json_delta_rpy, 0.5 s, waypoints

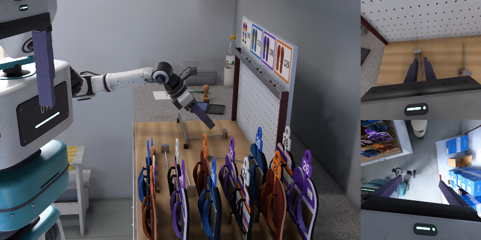R 311 -311 1345, 0 0 -100, 0 -100 0, 128. L 401 622 988, 59 31 -75, 46 -89 -1, 20. Base. Camera 702 -836 1572, -25 90 -36, 96 28 1

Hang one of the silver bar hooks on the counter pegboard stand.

{"right": {"position": {"x": 0.4, "y": -0.3, "z": -0.4}}, "left": {"position": {"x": 0.5, "y": 8.4, "z": -11.3}, "rotation": {"roll": 0.2, "pitch": -0.1, "yaw": 0.1}}}
